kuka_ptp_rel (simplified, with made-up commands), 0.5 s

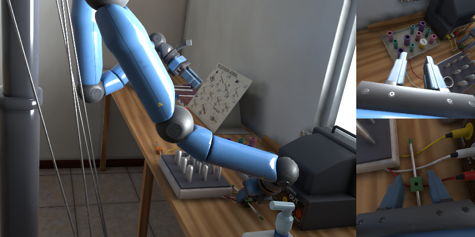R joints 18 26 53 40 -93 69, 554 -216 28, 0 67 -74, 100 1 0, 46. L joints 20 -2 132 42 -91 141, 503 210 285, 67 -47 -57, -58 -82 0, 34. Torso joints 736. Base. Camera -41 -1144 610, 32 89 -31, 95 -30 12

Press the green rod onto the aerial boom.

R: PTP_REL {A1 -0.03, A2 0.11, A3 -0.23, A4 -0.01, A5 0.08, A6 -0.04}
R: GRIP(0.2)
